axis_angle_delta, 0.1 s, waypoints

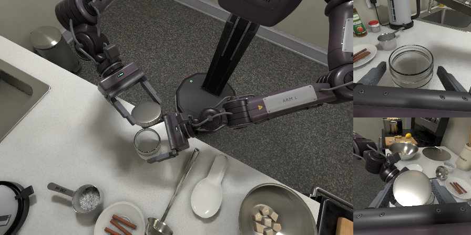R 646 -112 204, 28 88 -39, 96 -24 15, 82. L 695 -81 83, 64 -66 -39, -75 -65 -12, 110. Camera 799 29 652, -36 -12 -92, -47 88 7

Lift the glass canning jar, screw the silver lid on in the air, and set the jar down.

right position: 0.0 -0.1 0.0; rotation: -0.83 0.31 -0.47 0.4; gripper: 7.2
left position: 0.1 -0.1 -1.8; rotation: -0.54 0.00 0.84 11.7
